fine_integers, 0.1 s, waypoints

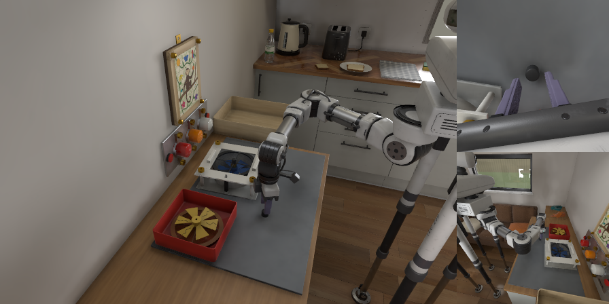R 627 169 56, 1 -1 -100, -46 89 -1, 40. Base. Camera 487 916 798, 29 -77 -57, -94 -34 0
62675,16879,5620,-7369,30497,-132,4018,0,0,0

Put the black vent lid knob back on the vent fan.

62680,16860,5548,-7112,30530,-114,4018,20,11,0
